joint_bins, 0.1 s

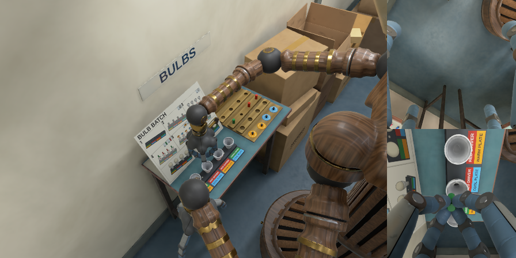R joints -6 76 -88 82 77 -90 -49, 567 259 148, -1 -1 -100, -72 69 0, 10, tips 0 -15 178, 15 0 178, 0 14 179, -14 0 178. L joints -66 -66 102 140 83 -116 112, 318 538 261, 0 0 -100, 0 -100 0, 195, tips 0 110 179, 110 0 179, 0 -110 179, -110 0 179. Torso joints 356. Base. Camera 52 723 1219, 48 -40 -78, -74 -66 -11

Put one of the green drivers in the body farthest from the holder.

118 128 130 116 127 129 126 0 128 128 128 128 128 128 128 128 128 128 128 128 128 128 128 128 128 128 128 255 128 128 128 128 128 128 128 128 128 128 128 128 128 128 128 128
